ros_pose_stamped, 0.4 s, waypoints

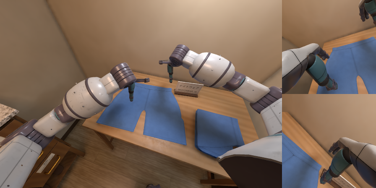R 702 -411 200, -7 -12 -99, 92 -38 -2, 102, tips 21 -4 154, 30 117 155, 6 119 154. L 604 -76 221, 0 0 -100, -99 11 -1, 103, tips 22 3 153, 29 -118 157, 6 -122 154. Base. Head -16 50. Camera 159 -21 712, 62 -18 -76, -27 -96 0
right_pose: {position: {x: 0.7024, y: -0.4114, z: 0.1999}, orientation: {x: 0.829, y: 0.555, z: -0.060, w: 0.030}}
right_gripper: {position: 0.1016}
right_thumb: {thumb_x: 0.0214, thumb_y: -0.0036, thumb_z: 0.1544}
right_index: {index_x: 0.0297, index_y: 0.1175, index_z: 0.1550}
right_middle: {middle_x: 0.0059, middle_y: 0.1192, middle_z: 0.1544}
left_pose: {position: {x: 0.6042, y: -0.0759, z: 0.2208}, orientation: {x: -0.669, y: 0.744, z: -0.003, w: 0.001}}
left_gripper: {position: 0.1027}
left_thumb: {thumb_x: 0.0218, thumb_y: 0.0031, thumb_z: 0.1531}
left_index: {index_x: 0.0294, index_y: -0.1181, index_z: 0.1568}
left_middle: {middle_x: 0.0059, middle_y: -0.1219, middle_z: 0.1544}
base: {forward: 0.0000, left: 0.0000, turn_left: 0.000}
head: {pan: -0.277, tilt: 0.864}

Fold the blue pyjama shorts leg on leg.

right_pose: {position: {x: 0.7050, y: -0.4175, z: 0.1718}, orientation: {x: 0.829, y: 0.555, z: -0.057, w: 0.029}}
right_gripper: {position: 0.1006}
right_thumb: {thumb_x: 0.0214, thumb_y: -0.0096, thumb_z: 0.1534}
right_index: {index_x: 0.0297, index_y: 0.1108, index_z: 0.1545}
right_middle: {middle_x: 0.0060, middle_y: 0.1094, middle_z: 0.1544}
left_pose: {position: {x: 0.5350, y: -0.1507, z: 0.2098}, orientation: {x: -0.643, y: 0.766, z: -0.003, w: 0.001}}
left_gripper: {position: 0.0963}
left_thumb: {thumb_x: 0.0218, thumb_y: -0.0043, thumb_z: 0.1532}
left_index: {index_x: 0.0294, index_y: -0.1280, index_z: 0.1547}
left_middle: {middle_x: 0.0059, middle_y: -0.1121, middle_z: 0.1544}
